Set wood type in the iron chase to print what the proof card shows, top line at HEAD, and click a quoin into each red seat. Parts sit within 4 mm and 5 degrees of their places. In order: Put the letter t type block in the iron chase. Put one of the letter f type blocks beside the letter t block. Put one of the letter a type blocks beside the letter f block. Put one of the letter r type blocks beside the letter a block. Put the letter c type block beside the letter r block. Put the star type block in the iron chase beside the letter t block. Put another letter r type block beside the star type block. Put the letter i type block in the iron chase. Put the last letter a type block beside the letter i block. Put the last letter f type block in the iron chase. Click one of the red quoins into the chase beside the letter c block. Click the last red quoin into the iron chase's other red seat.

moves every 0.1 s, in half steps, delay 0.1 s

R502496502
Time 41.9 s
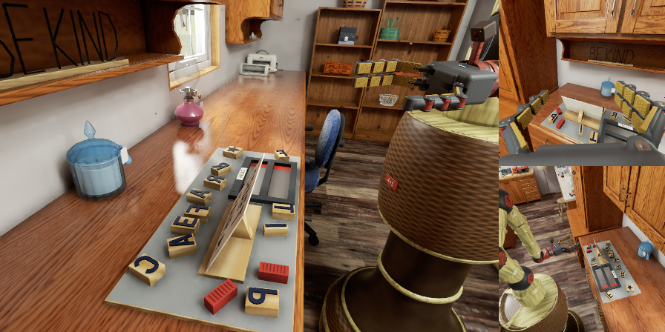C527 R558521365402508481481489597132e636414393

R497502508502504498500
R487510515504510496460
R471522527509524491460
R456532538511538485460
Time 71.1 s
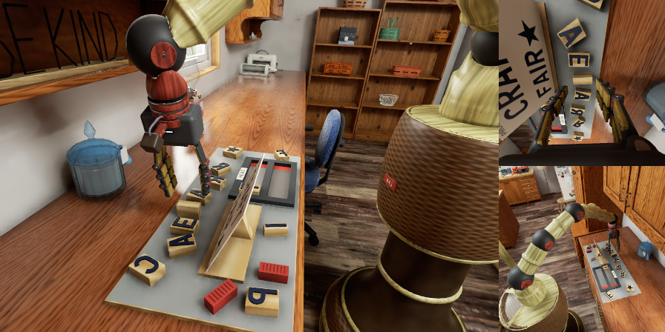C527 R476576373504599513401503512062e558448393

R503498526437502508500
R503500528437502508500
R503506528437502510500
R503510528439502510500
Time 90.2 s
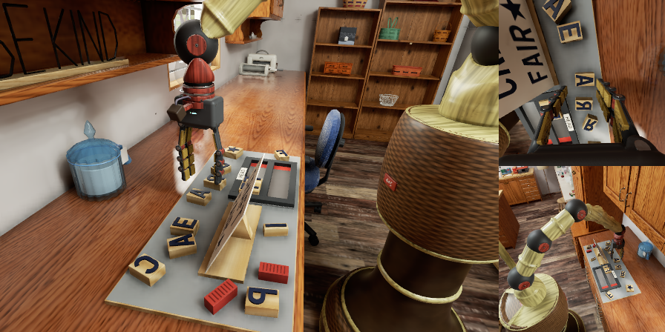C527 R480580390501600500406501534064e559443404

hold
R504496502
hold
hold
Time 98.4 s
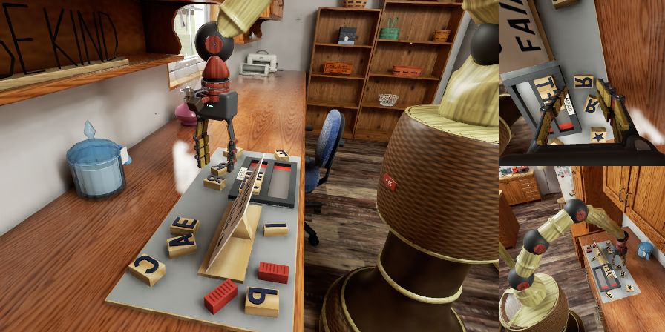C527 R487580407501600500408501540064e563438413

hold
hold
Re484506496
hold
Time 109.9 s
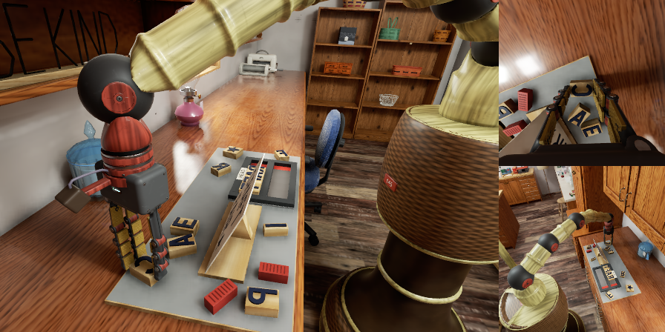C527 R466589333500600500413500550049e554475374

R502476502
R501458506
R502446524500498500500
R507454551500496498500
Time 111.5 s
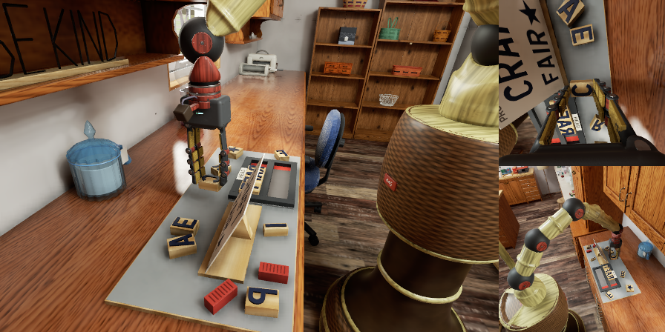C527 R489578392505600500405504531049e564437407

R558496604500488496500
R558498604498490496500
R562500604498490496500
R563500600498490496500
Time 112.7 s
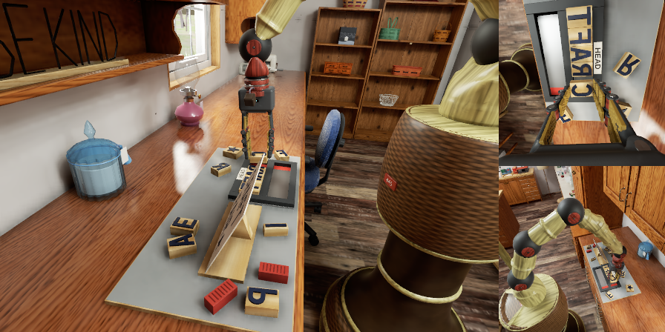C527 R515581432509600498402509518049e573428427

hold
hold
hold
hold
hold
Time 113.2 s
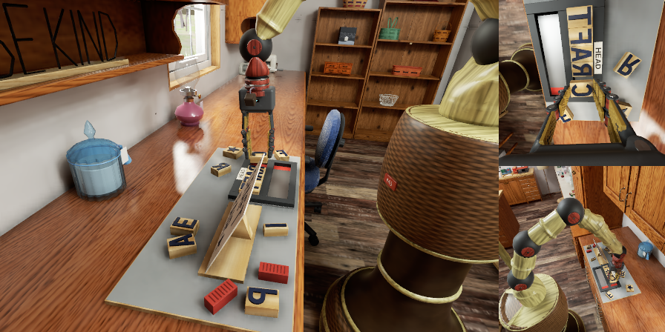C527 R516581432509600498402509518049e573428427

R500498500
hold
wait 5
R502504498
R502512498
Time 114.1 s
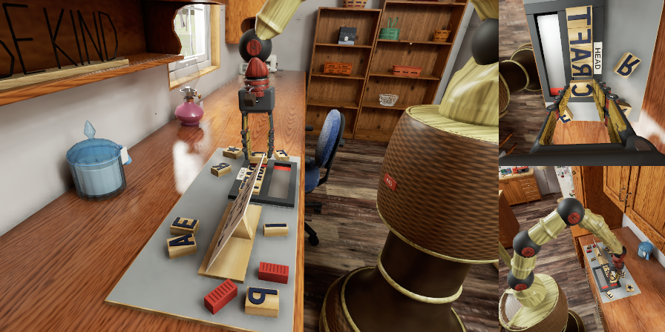C527 R515581432509600498402509518049e573429427

R502516498
R500516500
R498510500
R498504500500500502500
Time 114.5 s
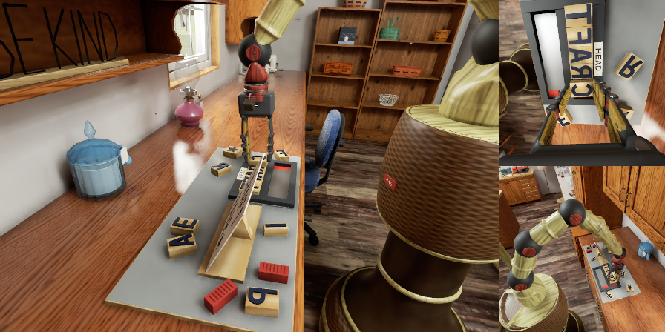C527 R515585431509600498402509518049e571431427

R498502498499500506500
R502506496501498508500
R503506494501500510500
R503506494501500510500
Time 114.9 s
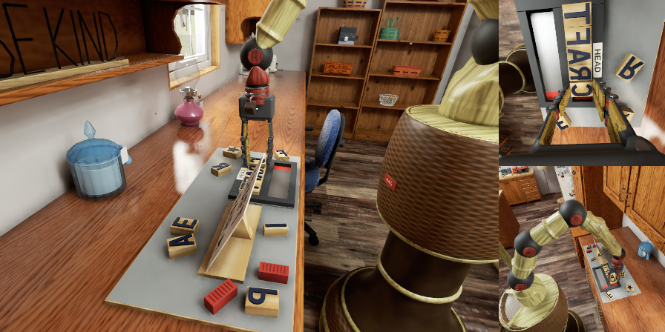C527 R515586431505600499402505518049e572431427

R504504496501500508500
R506506497
R506502497500500502500
hold
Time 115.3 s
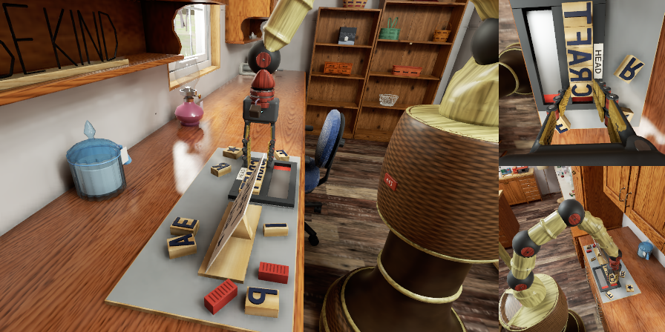C527 R515588430500600500402500518049e572430426

R504498498
hold
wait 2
R504498498500500500510
R504498498500500500507
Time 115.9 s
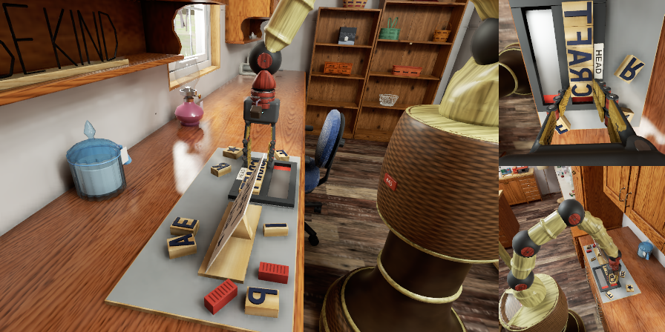C527 R515588430500600500402500518049e573430426

hold
hold
hold
R502496500
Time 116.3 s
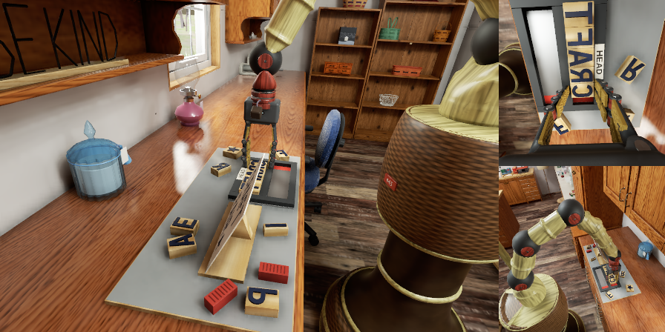C527 R516588430500600500402500518056e573430426

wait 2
R502480500500496500500
R498462504500490500508
R486448521500468500500
R474450540500446500500
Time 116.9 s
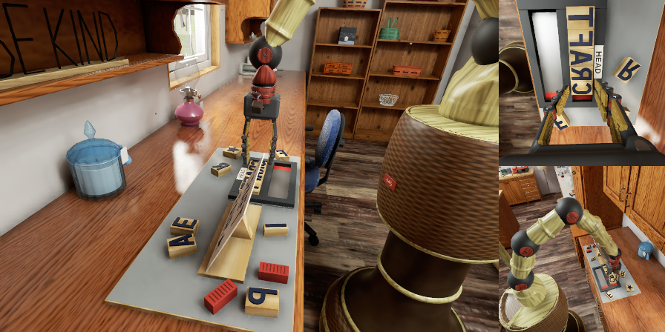C527 R515582431500600500400500509056e575427426

R460462556500420500500
R454478566500404500500
R449490571500396500500
R449496571500396500500
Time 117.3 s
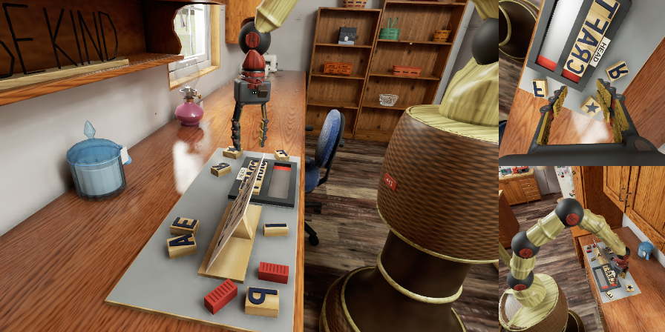C527 R507577442500600500409500458064e575427431

R451500570500406500500
R456504564500420500500
R470512545502446500500
R481516526502468502500
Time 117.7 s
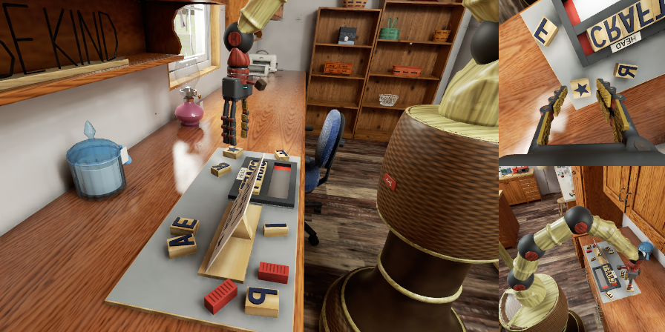C527 R497579456501600499452500412064e568435440

R495512508
hold
hold
hold
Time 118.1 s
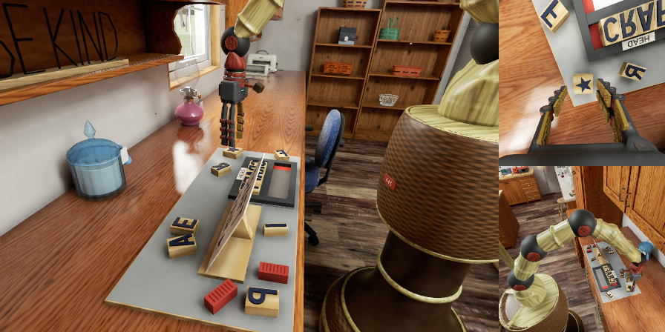C527 R496581457500600499458500409064e568436441

hold
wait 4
R502494498
hold
hold
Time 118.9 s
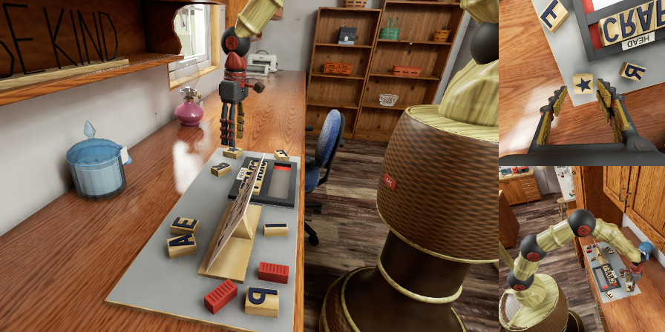C527 R496581457500600500457500410064e568436440

hold
R500512496
R499528494
R499540494
R500536496
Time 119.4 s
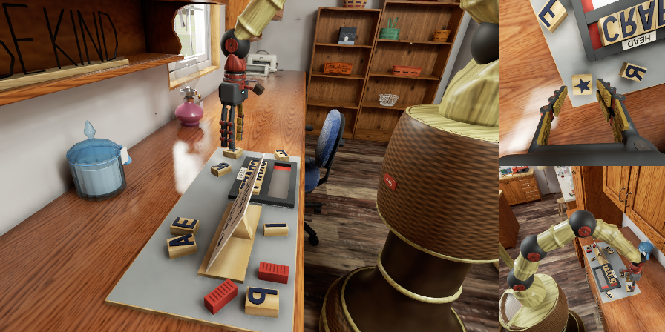C527 R496585456500600500457500410064e565439440

R502520498
hold
hold
R504496498500498500474
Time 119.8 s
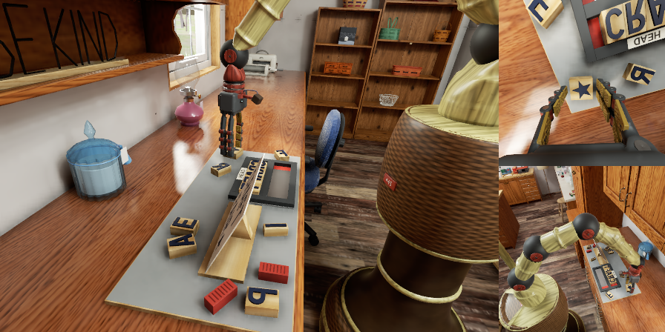C527 R495589456500600500457500410064e564441441

hold
hold
hold
hold
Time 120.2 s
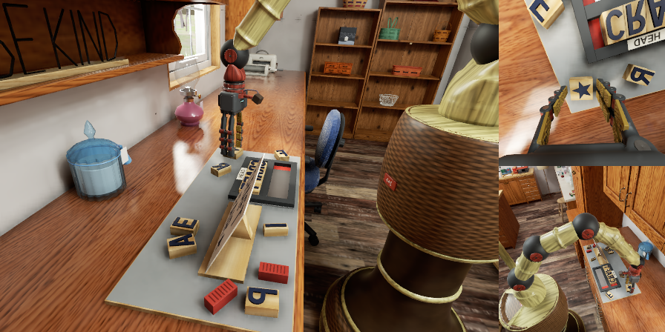C527 R496589456500600500458500409063e564441441

hold
hold
hold
hold
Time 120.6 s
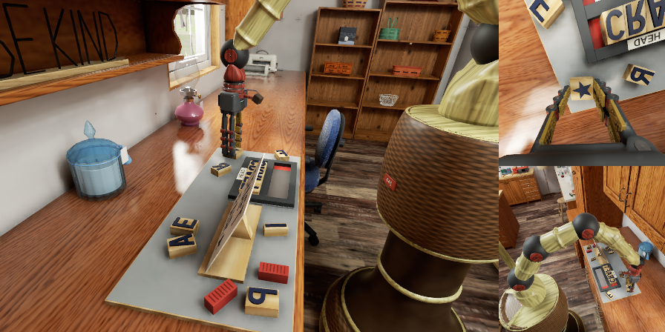C527 R496589456500600500458500409049e564441441

hold
hold
hold
R502478500
R505458494500494500500
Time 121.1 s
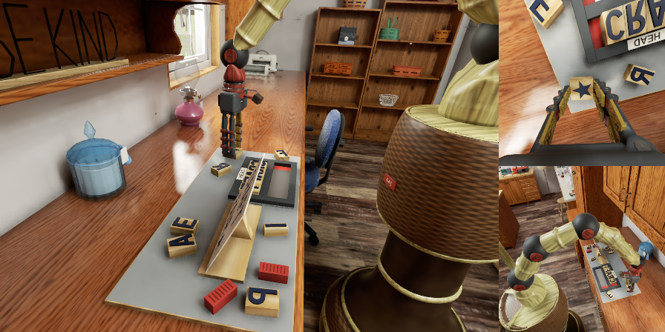C527 R496588456501600500458500409049e565441441

R515446473502480502500
R531452447502462502500
R546464420502438502500
R556476403502420500500
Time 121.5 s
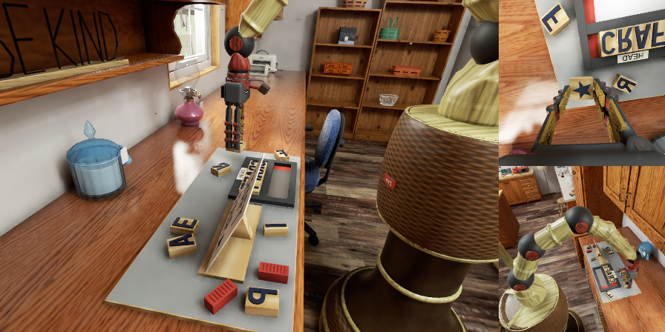C527 R499580450499600501475500403049e569434437

R560486393504406500500
R560490393504398502500
R560494395504392502500
R560496395504392502500
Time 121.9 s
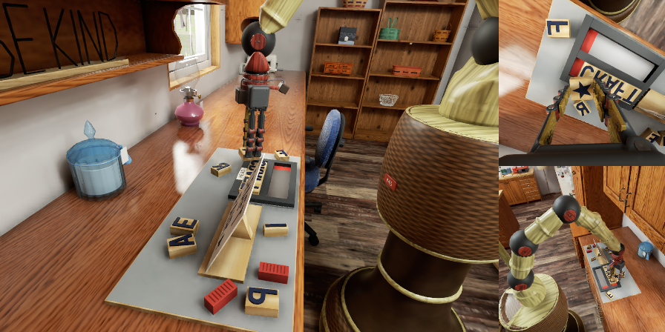C527 R512577426496600503548504413049e578424423

R560498395504396502500
R560498397504404502500
R558502403504418500500
R551506412504434500500
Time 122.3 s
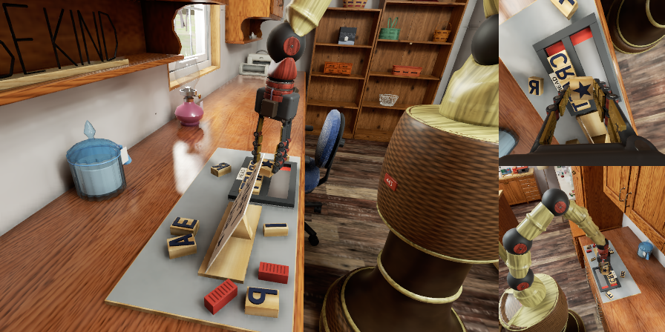C527 R522578408493600503589508456049e583421414

R536512439502456500500
R521516466498476500500
R509510489
hold
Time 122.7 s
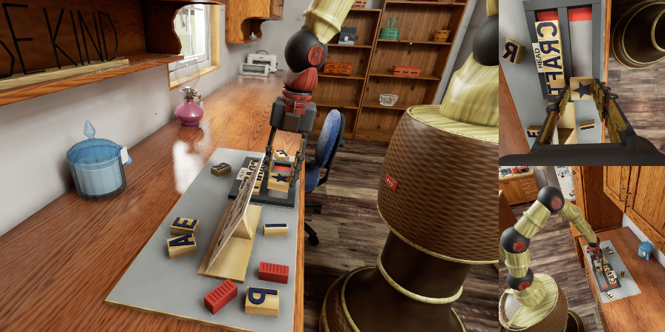C527 R528581396492600502598508482049e585421406

hold
hold
hold
hold
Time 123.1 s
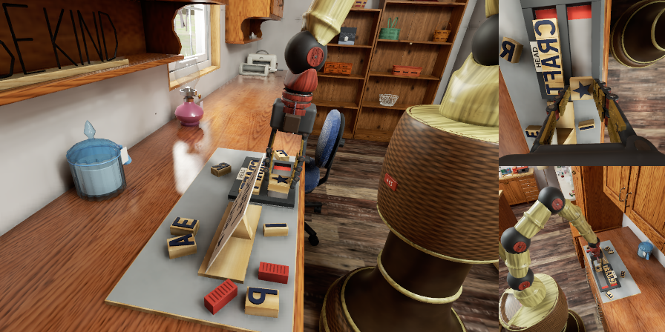C527 R528581396492600502598508482049e585421406

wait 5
R502496504
hold
hold
hold
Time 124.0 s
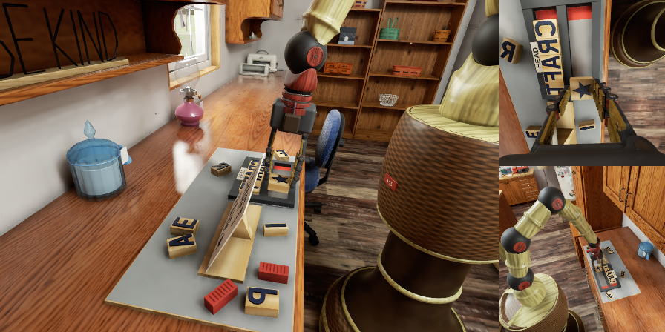C527 R528581396492600502598508482049e585421406

R501504506
R501512508
R501516508500498502500
R502514504
R504508500
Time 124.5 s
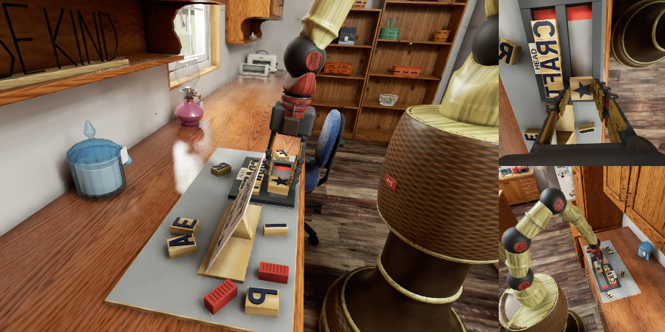C527 R528584397492600502598508483049e583423406

R506504499500500500500
R504504498500500496500
R500508498499500492500
R500510498499500490500
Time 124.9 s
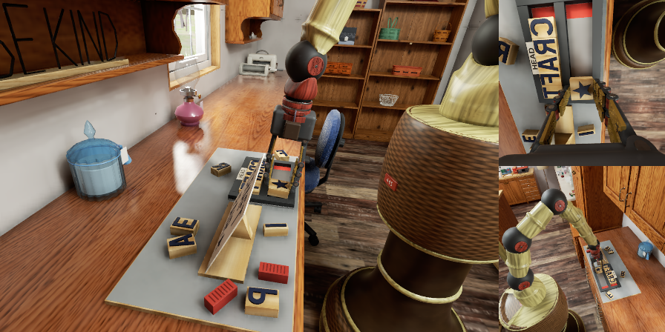C527 R528585397493600502598507483049e582425406

R500508498497500490500
R498504500499500492500
R498502502499500494500
hold
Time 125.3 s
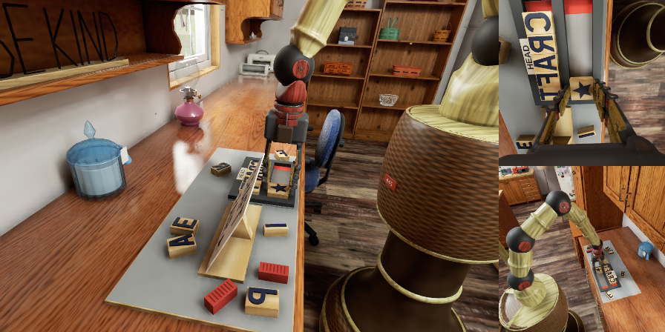C527 R527587396500600501598500483049e578427406

hold
hold
R500498502500500502510
R500498502500500500507
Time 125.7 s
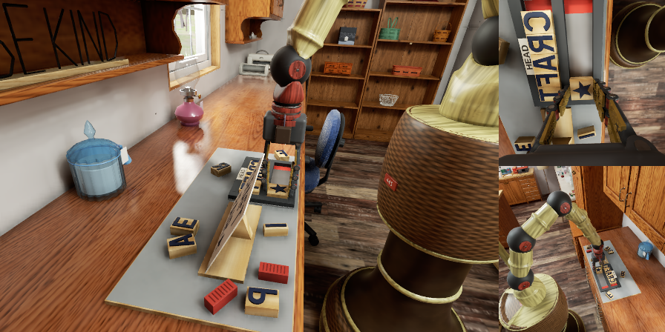C527 R527588396500600501598500482049e578427406

hold
hold
hold
hold
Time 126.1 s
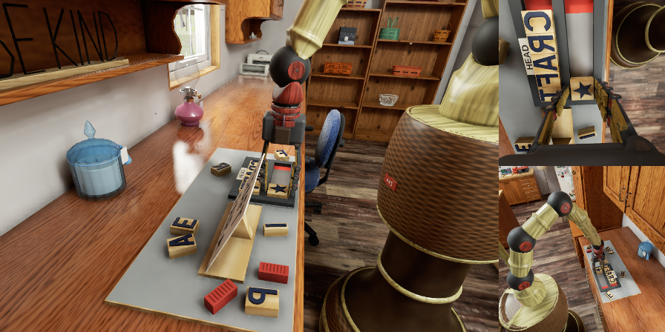C527 R527588396501600501598499482056e578427406

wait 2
R502480502500504502500
R497462506500512502508
R480450518500536500500
R461454532498560500500
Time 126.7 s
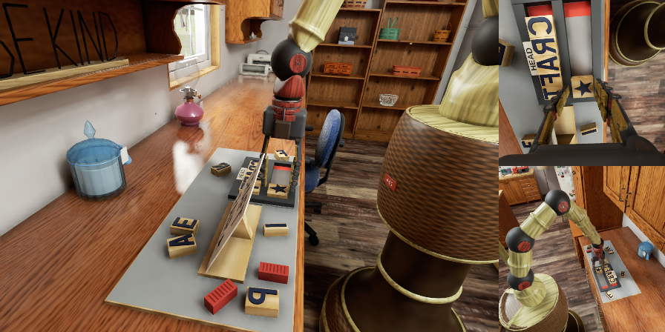C527 R526583397500600501597500477056e580425406

R443466545498586500500
R437478550500600500500
R439488550500606498500
R441492549500608500500
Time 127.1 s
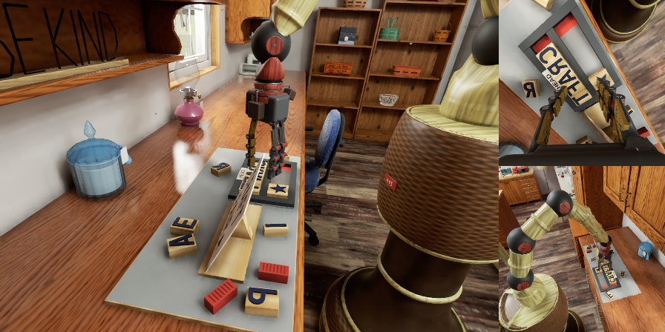C527 R514578407501600500560499420064e577425413

R443494547500610500500
R443496547502608500500
R439496548502608502500
R439498550502606502500
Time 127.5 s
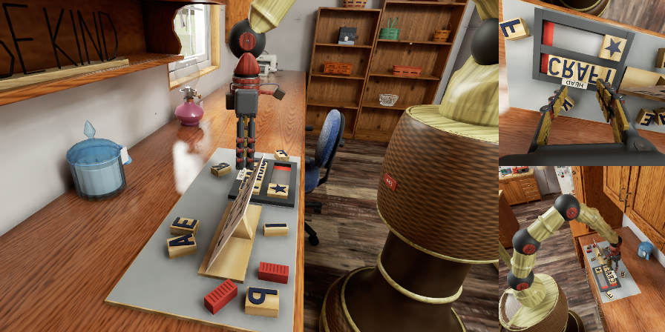C527 R503577415501600500499500400064e573428417

R439502552500600502500
R439506548500586500500
R454512536500560500500
R476516522500534502500
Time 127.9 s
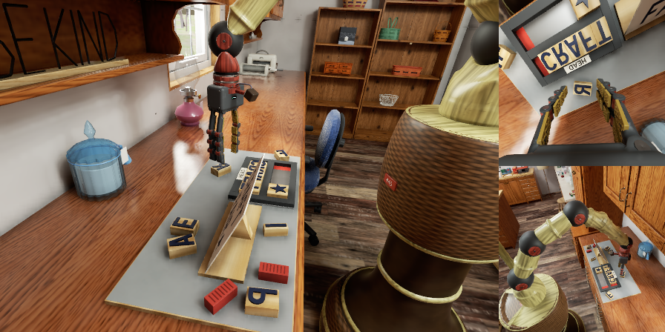C527 R490579425501600499436500424064e565437423

R491508509
hold
R502496500502500500500
hold
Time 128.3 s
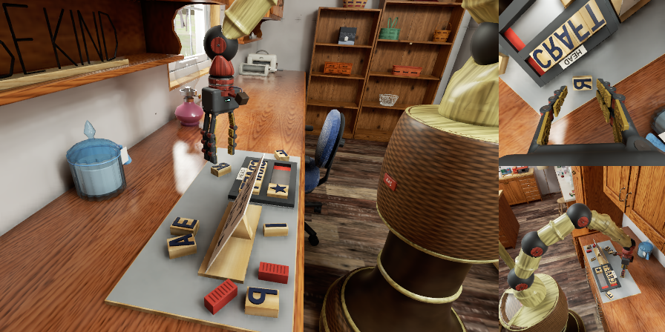C527 R489581426500600499431499427064e564438424

R502498500500500500500
hold
hold
hold
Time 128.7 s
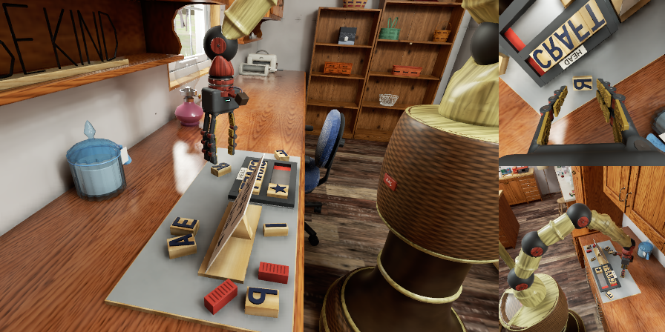C527 R489581426500600500431500428064e564438424

hold
R500514498
R500528498
R502540498
R500534500
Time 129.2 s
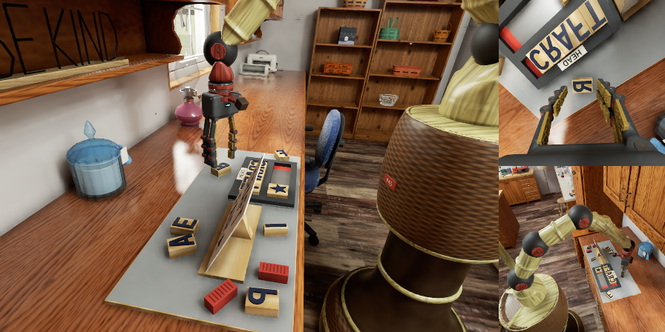C527 R488586426500600500431500428064e562441424

R502522500
hold
hold
R504496500500500500474
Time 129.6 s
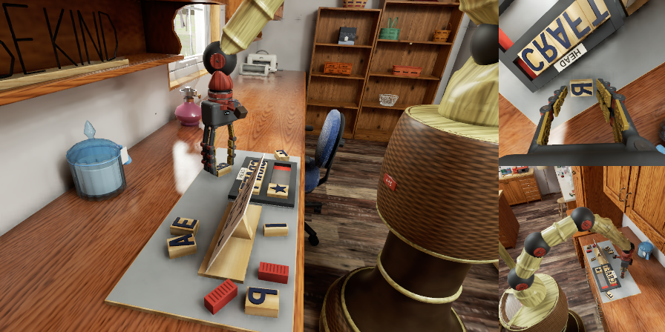C527 R488589426500600500431500428064e561443424

hold
hold
hold
hold
hold
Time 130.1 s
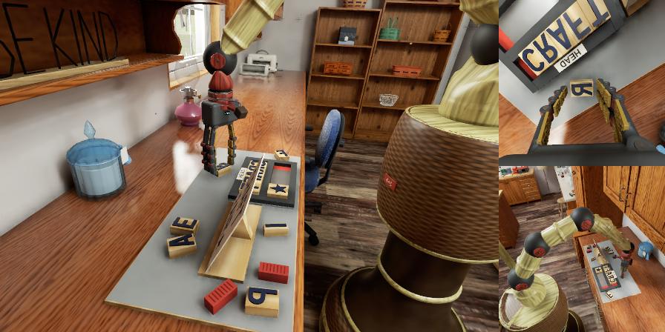C527 R488589426500600500431500428060e561443423

hold
hold
hold
hold
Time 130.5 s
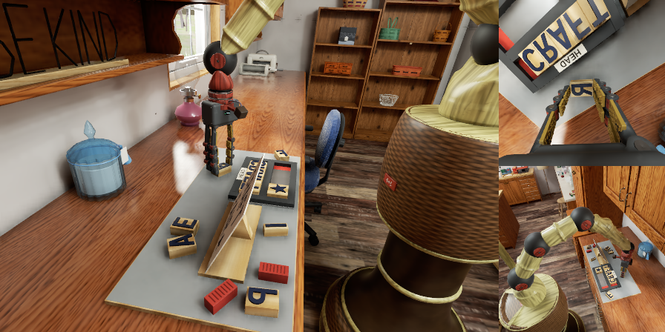C527 R489589426500600500431500428049e561443424

hold
hold
R502478500500498500500
R506460499500492500500
R521448492500468502500
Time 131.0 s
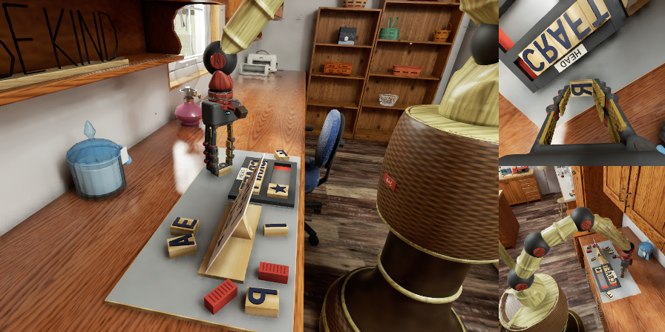C527 R489587426500600500432500427049e562441423

R542450484502442502500
R561462476502416502500
R569474472504400502500
R571488471504392502500
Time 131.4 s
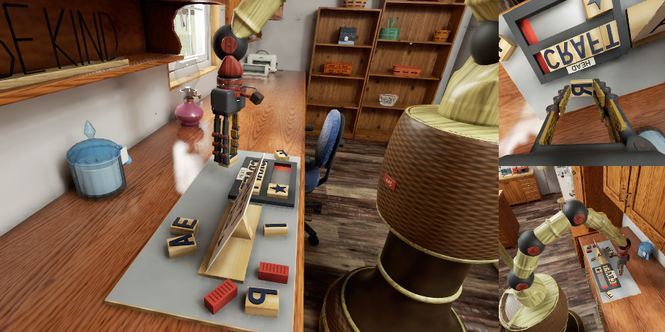C527 R497579422498600501469500405049e571431421

R567492472504392502500
R565494474504392502500
R565496474506392501500
R569496472506392501500
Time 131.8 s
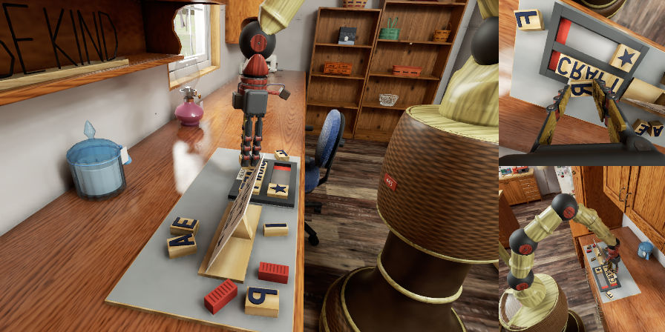C527 R510578416495600501542503410049e579424417

R571498471508392501500
R573502471506400503500
R571506473506412503500
R554512479504438500500
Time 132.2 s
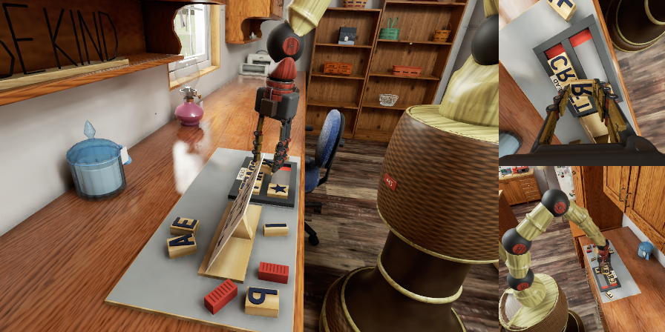C527 R522578411493600502588508453049e584421414

R533514489502464500500
R515512495500486498500
R504502500500496500500
hold
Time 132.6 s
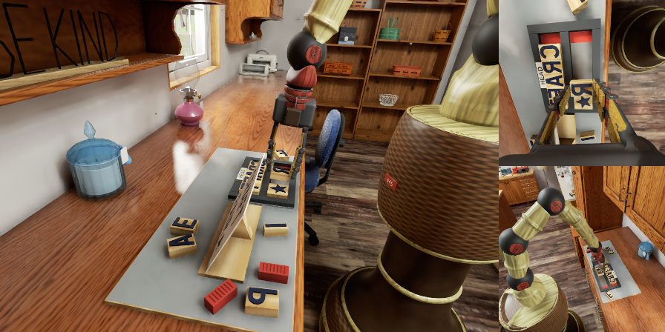C527 R530581407492600502598508482049e586420412

hold
hold
hold
R500498502
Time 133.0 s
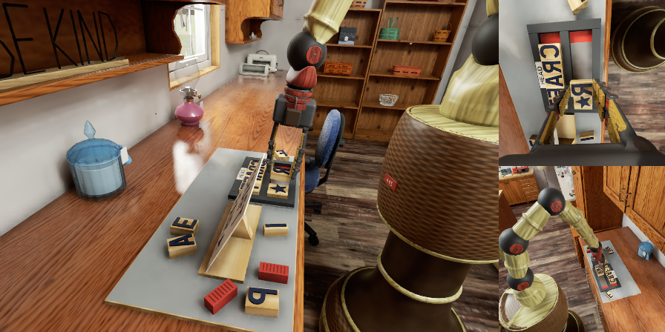C527 R530581407492600502598509482049e586420412

hold
hold
hold
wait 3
R502504500
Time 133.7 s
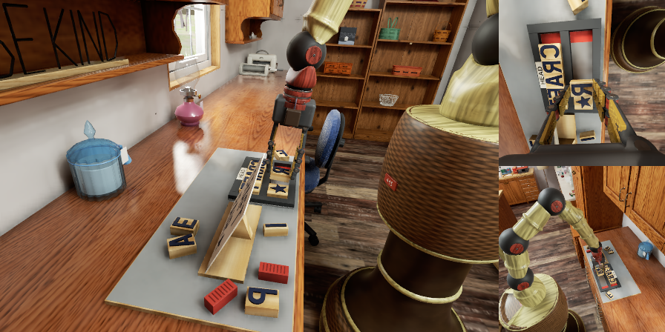C527 R530581407492600502598509482049e586420412

R502510500
R502516500
R502514500
R504510500
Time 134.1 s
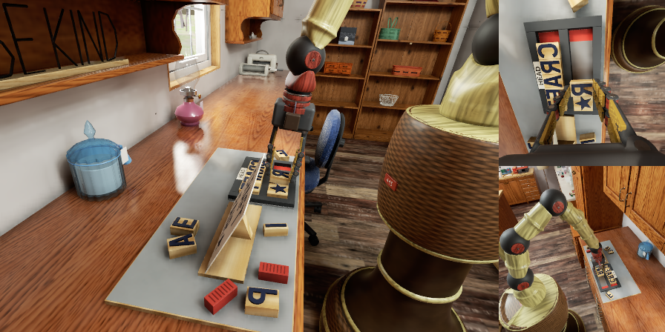C527 R530584407492600502598509482049e585422412

R506506501
R504506498498500496500
R502508498499500492500
R500508498497500490500
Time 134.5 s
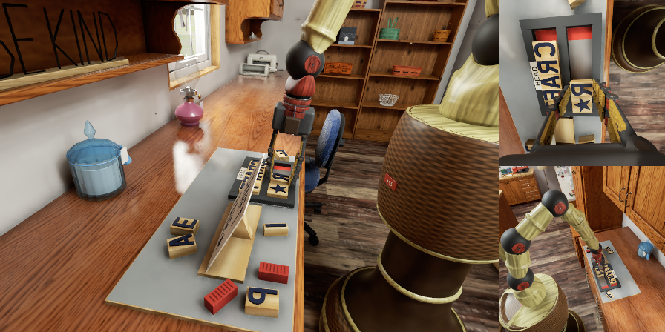C527 R530586406493600502598507482049e583423411

R500508498497500490500
R500504500
R498504500498500496500
hold
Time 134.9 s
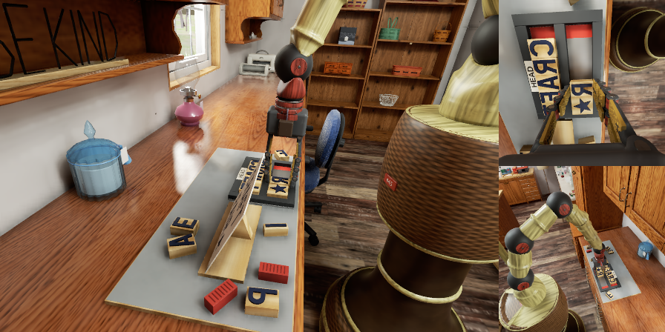C527 R529588406500600501598501482049e579426412

hold
hold
R500498500500500500510
R500498500500500500507
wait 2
